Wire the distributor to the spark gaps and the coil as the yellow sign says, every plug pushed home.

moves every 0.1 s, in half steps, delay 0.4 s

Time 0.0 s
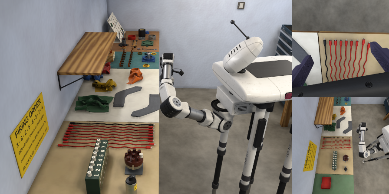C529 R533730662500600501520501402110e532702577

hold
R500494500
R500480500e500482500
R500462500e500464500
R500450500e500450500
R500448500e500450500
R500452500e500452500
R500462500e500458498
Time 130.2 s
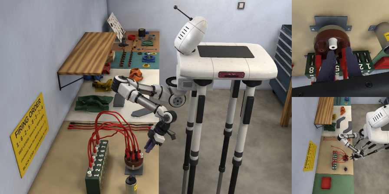C529 R499769573448585490523502403020e462702640

R435498595513442481500e529518641
R428502589510442486500e542500632
R422510584509440488500e544504614
R415512578511440490500e545494594
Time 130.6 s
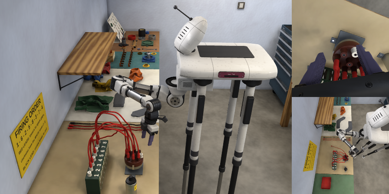C529 R498765591486599500553508416060e458714666

R408518572512440493500e537506575
R403520567512440495500e534494556
R400524562512440495500e529488542
R395524558513440497500e519496530
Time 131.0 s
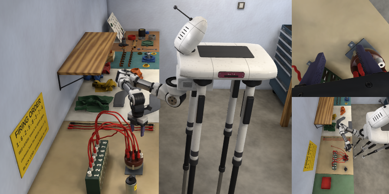C529 R485766609497600505582505444060e465716693

R390526553513440499500e509510515
R387526548512442501500e502514507
R382526543514442501500e498510501
R381528539514444503500e492512492
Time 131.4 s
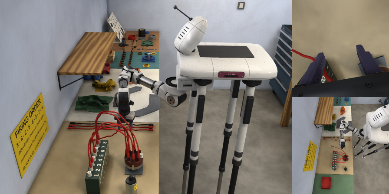C529 R468769621499599511597503477060e472715706

R381532532515442506500e489510487
R384534527515442508500e489504485
R400536521514444510500
R419536511514450510500
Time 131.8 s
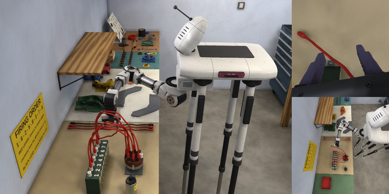C529 R444775633494598520598501521060e473717708

R451534500512460511500
R475526492508470510500
R494516492
R499504496501494502500
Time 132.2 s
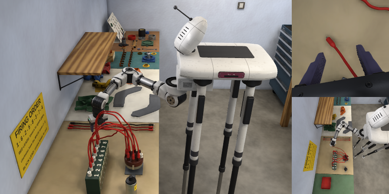C529 R421781640483595525582500557060e471719706

hold
R500500498
hold
hold
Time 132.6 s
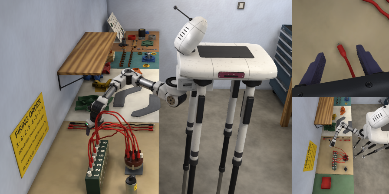C529 R415786640473593526569500572060e470721705

R496508501500492500476
R491516504500482502500
R486528507500472502500
R484536508501468502500e512508519
R488546505501466502480
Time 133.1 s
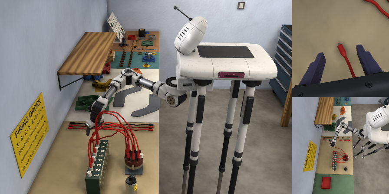C529 R415787640472592526568500573060e470721705

R496554501501470502486
R507554496500482502500
R512544493
R514532493
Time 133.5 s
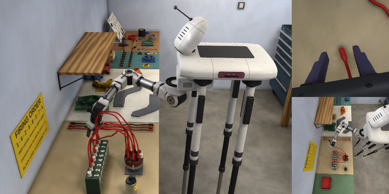C529 R412792641468592521555500583040e472723707

R510520494
R505510497
R502504499
hold
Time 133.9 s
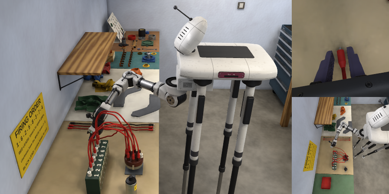C529 R413802640464592517543500590026e473728709

R500500500500500500474
hold
hold
hold
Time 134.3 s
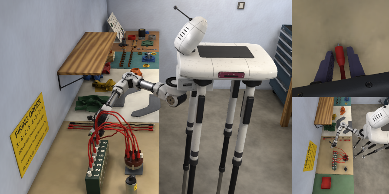C529 R414804640464592517543500590026e472729709

hold
hold
hold
hold
R507480498499500498500
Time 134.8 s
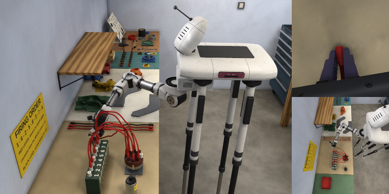C529 R414804640464592517543500590013e472729709

R514456493
R520428486496498491500
R523412481492496484500e506456501
R522400470488494474500
R518400461485492468500
R507412446483492461500
R497426435481492458500
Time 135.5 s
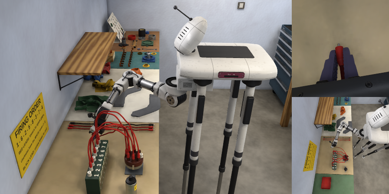C529 R416797638466593516543500590012e473726710

R491444419482492456500e455502425
R492460409484492457500e451506407
R495476396485492459500e450516395
R499488388486494464500e454524388
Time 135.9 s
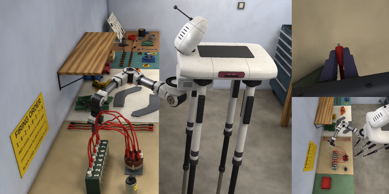C529 R420778631486599505539501592012e472720707

R500496383487496468500e459524381
R505502382487496470500e470526381
R523492392487494468500e479520392
R540480413488492464500e489518411
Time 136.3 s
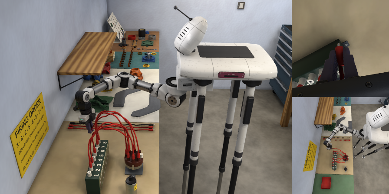C529 R418769613516599494534501594012e462721689

R556474450491488463500e495516445
R559482480492486465500e499512477
R546498499495490472500e498508493
R527512500497494479500e500510494
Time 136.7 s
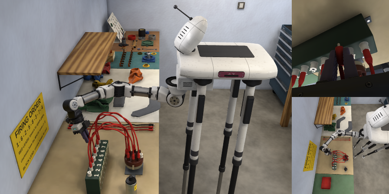C529 R420768590538592487531501595012e456726666

R510510500497498487500
hold
R500502502500500500500
R500500500
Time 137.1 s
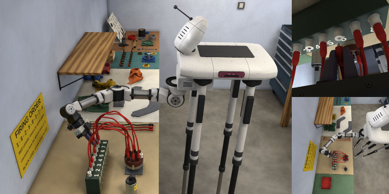C529 R430765584559580486523500597012e455728659

hold
hold
R500504498502500500500
R500510498504500501500
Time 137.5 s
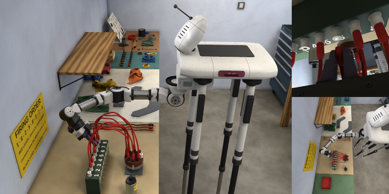C529 R432766584564576485522500597012e455729658

R500512498503500503500
R500512498503500503500
R500510498
R500512498
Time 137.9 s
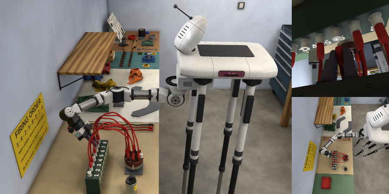C529 R432766583563576486522499597012e455729658

R500516500
R502520499
R502528499501500502500
R502536499
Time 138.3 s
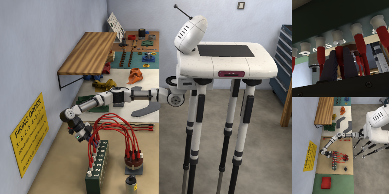C529 R432769583562577488522498598012e455730657

R502544499501500502500
R502548499501500502500
R502542499
hold
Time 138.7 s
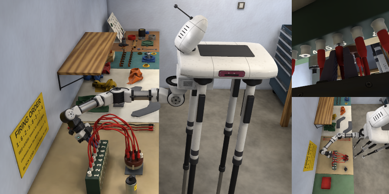C529 R432770583562578487522498598012e455731657

hold
R500522498502500499500
R500506500503500497510e500494500
R500502500501500496508
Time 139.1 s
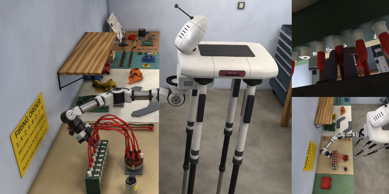C529 R432771583561578487522499598012e455732658

hold
hold
hold
hold
R496498501
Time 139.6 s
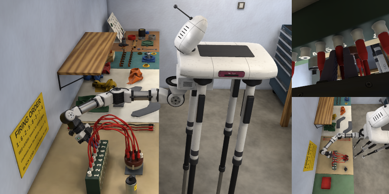C529 R432771583562577488522498598012e455731658

R479488503
R461476507501504502500
R448470512504518509500
R444474517506534516504
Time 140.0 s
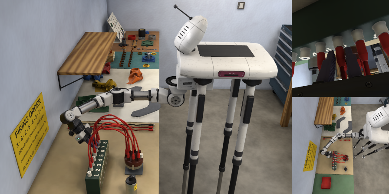C529 R432771583563577487522498598020e455731658

R448480535510550525500e504466575
R458490552513560530512e513464614
R475502568517564531500e524466636
R493512579518564527504e533468634
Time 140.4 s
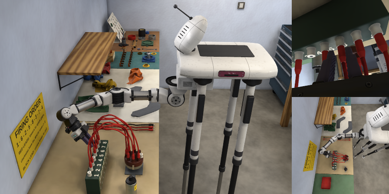C529 R425767584560579486526498596020e455729655

R510518585521562524500e543462626
R525522591522560520500e548460613
R540524588525558516500e554454598
R549524586527558515500e556446582
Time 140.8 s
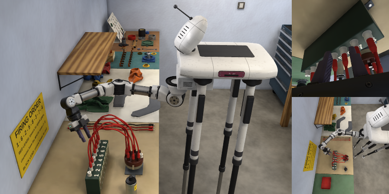C529 R417765592540588475556498583032e458722674

R560524583528558511500e554444565
R569522581529556509500e552442550
R575522578528556505500e547458545
R580522577529556501500e538478538
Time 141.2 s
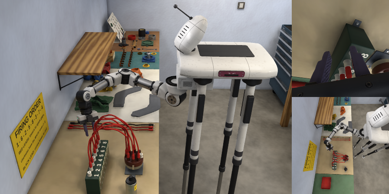C529 R421769611511597478588501547036e467714697

R582522576527556498500e530500536
R587522575528556497500e527504531
R589522574529554493500e526502529
R593520573528554488500e523516531
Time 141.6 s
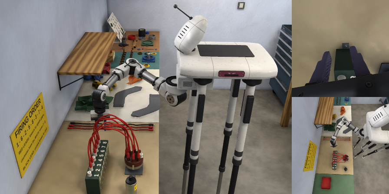C529 R434774628498600496599503510036e477703709

R593518573526554486500e525514531
R595518573524554485500
R595518573523554483500
R598518572521554481500
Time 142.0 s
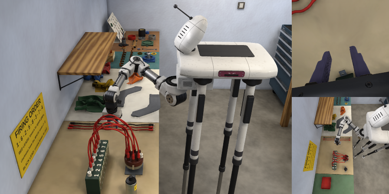C529 R451778643501599515596503473036e484703716

R598516572520552476500e551490535
R598516572518552476500e561488538
R598514570514552475500
R595516567513552472500
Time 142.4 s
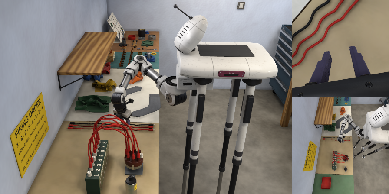C529 R470782657518595528580503440036e491704723

R590518561512554470500
R583522556510554469500
R568524544507554471500e563514528
R548524530505548472500
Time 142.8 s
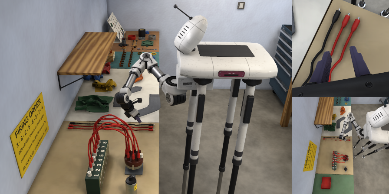C529 R490785672542586528553501415036e503703731

R527522515503538478500
R513518505501526486500
R504512499500514492500
hold
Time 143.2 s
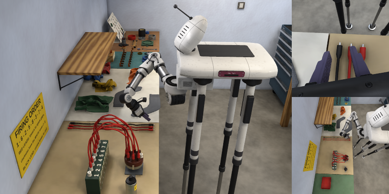C529 R506789683566574512519500402036e518705738

hold
hold
R502516500500502500484
R502534500
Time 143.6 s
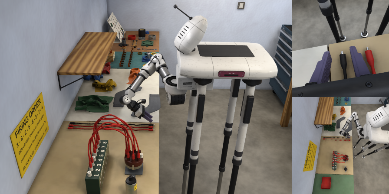C529 R510793685576565499498500400036e521709741

R502544500500504500500
R500544502500502500500
R500534500
R500524500
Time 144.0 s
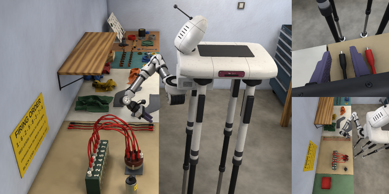C529 R510794685576565498498500400036e521710741

R500512500500500500500
hold
hold
R500502500500500500480
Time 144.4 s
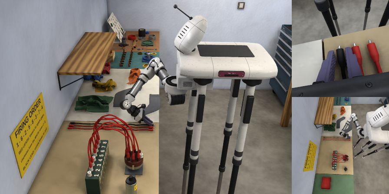C529 R511802685576565497496500400020e519716742

hold
hold
hold
hold
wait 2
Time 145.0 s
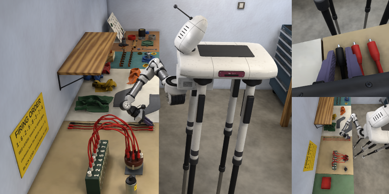C529 R511803685577564497496500400020e518718742

hold
R492482498499500504500
R485462492499500506500e503466495
R479444468501498511500
R479440437502498515500
R480444404503498513500
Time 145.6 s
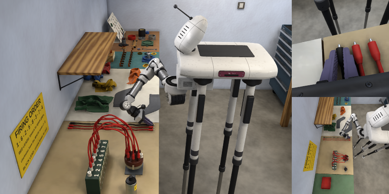C529 R511803685577564497496500400012e518717742

R483452385504498509500
R486456373502498507500e398490446
R487456371504498507500e395482435
R486452375503496511500
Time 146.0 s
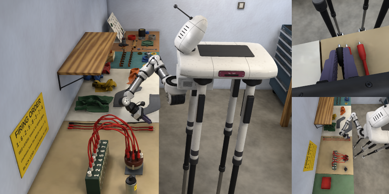C529 R507794679572570498497501400012e517710740

R487450379504494516500e405500427
R487446386505494522500e416494424
R494446389506492526500e420492416
R508454393505492530500e426484408
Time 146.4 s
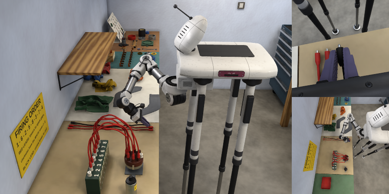C529 R504786658568574501499503400012e499707730

R521464392502492532500e428490400
R530478394498494534500e434492391
R535486393495494536500e436502375
R529494398494494540500e450486370
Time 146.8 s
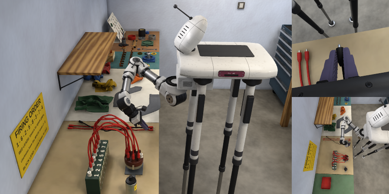C529 R501775632556583508503508400012e481704714

R514496401493494546500e459488364
R490498409491494551500e471492377
R469496418488494555500e479504392
R447496429488496557500e490496415
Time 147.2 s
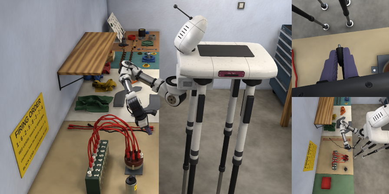C529 R506769610534593511506509401012e467703692

R435494439488496559500e497492427
R426496449489496559500e500490440
R424498457489494559500
R428504466490494555500
